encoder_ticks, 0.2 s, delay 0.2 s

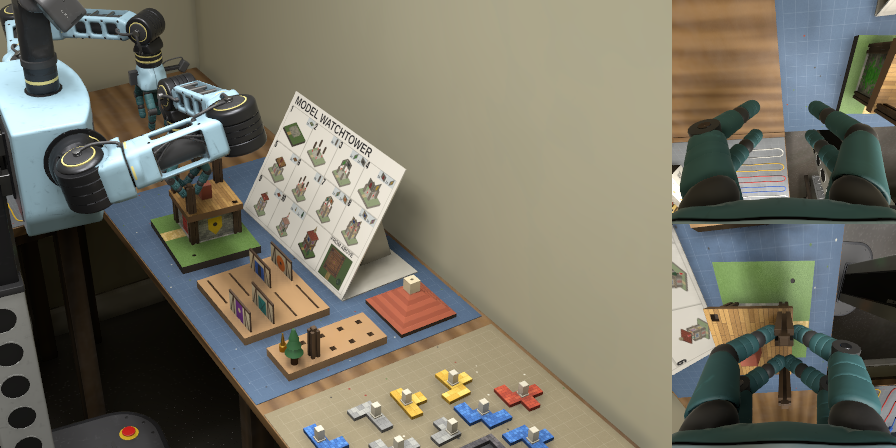R joints 102 8 -101 109 -81 78 97, 320 53 151, 0 -1 -100, -100 -5 0, 12, tips 19 -14 130, 19 14 130, -19 6 128, -19 -5 128. L joints 120 91 -113 136 -85 95 -43, 329 319 190, 0 0 -100, 5 -100 0, 50, tips 19 33 131, 19 -33 131, -19 -33 131, -19 33 131. Torso joints 692. Base. Camera -178 -1845 1305, 34 77 -54, 91 -41 0
3210,2136,903,3292,1122,2937,3151,12,19,-14,130,19,14,130,-19,6,128,-19,-5,128,3411,3088,765,3593,1076,3133,1564,50,19,33,131,19,-33,131,-19,-33,131,-19,33,131,692,0,0,2048

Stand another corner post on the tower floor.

3207,2135,899,3291,1118,2934,3151,0,19,-13,130,19,15,130,-19,5,128,-19,-6,128,3411,3088,765,3593,1076,3133,1564,50,19,33,132,19,-33,131,-19,-32,131,-19,32,131,692,0,0,2048
